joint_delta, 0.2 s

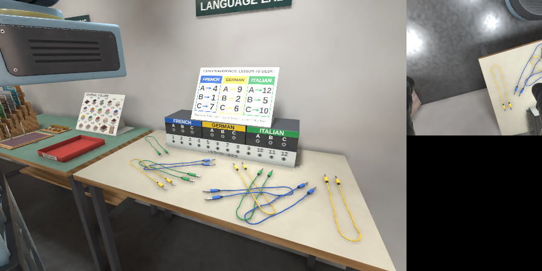R joints 69 35 17 92 -12 54 -137, 454 -593 528, 0 0 -100, 0 100 0, 152, tips 0 -93 176, 30 125 157, 0 90 178, -30 125 157. Torso joints 819. Base. Camera 5 -466 501, 66 66 -36, 70 -72 -2

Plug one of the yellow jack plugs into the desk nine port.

R484484504522501494518497t500507500i500500500m500493500r500500500 B500500500
